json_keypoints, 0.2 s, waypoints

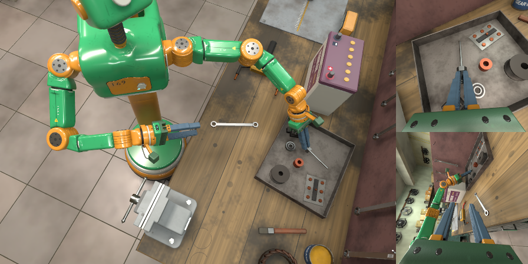R 299 187 161, -7 97 -21, 12 -20 -97, 35. L 380 596 34, 53 31 -79, 50 -86 -1, 6. Camera 636 104 964, -37 10 -92, 19 98 4
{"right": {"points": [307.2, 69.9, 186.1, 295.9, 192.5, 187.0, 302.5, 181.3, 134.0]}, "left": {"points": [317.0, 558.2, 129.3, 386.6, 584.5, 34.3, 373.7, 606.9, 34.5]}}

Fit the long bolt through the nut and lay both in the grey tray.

{"right": {"points": [307.1, 69.9, 185.9, 295.7, 192.4, 187.1, 302.3, 181.4, 134.1]}, "left": {"points": [317.3, 558.1, 122.2, 385.1, 586.7, 26.9, 374.9, 604.3, 27.1]}}
